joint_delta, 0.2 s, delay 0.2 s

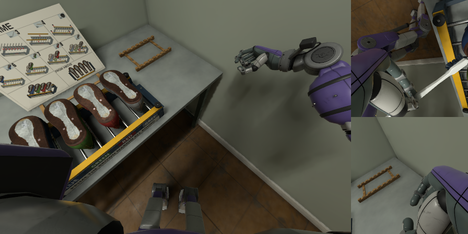R joints 53 50 -27 90 98 -53 20, 544 -183 192, -13 81 -57, 99 12 -5, 13, tips 17 27 107, 17 67 108, 6 44 74, -10 40 66. L joints -60 11 82 124 129 -102 124, 57 360 252, 79 -59 -17, 45 36 82, 0, tips 16 -38 124, 21 -53 125, 3 -52 124, -12 -50 121. Torso joints 468. Base. Head 6 63. Camera 132 5 536, 45 5 -89, 10 -100 0

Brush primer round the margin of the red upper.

R500500499501498501502500t500500500i500500500m500500500r500500500 L500501499498500500499500t503465481i499522488m501507497r500503499 B490527509 E500500
